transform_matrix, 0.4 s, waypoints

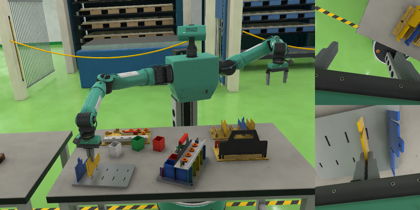R 585 -732 109, 0 1 -100, -39 -92 0, 3. L 377 437 312, 0 0 -100, 0 -100 0, 110. Base. Camera 1841 -678 815, -91 21 -34, 25 97 -5
right matrix: 0.923 -0.385 -0.001 0.585 -0.385 -0.923 0.005 -0.732 -0.003 -0.005 -1.000 0.109; gripper: 0.003
left matrix: 1.000 0.000 -0.001 0.377 0.000 -1.000 0.000 0.437 -0.001 0.000 -1.000 0.312; gripper: 0.110
base: 0.000 0.000 0.000

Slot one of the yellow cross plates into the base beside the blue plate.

right matrix: 0.923 -0.386 -0.001 0.585 -0.386 -0.923 0.005 -0.733 -0.003 -0.004 -1.000 0.105; gripper: 0.000
left matrix: 1.000 0.000 -0.001 0.377 0.000 -1.000 -0.001 0.437 -0.001 0.001 -1.000 0.312
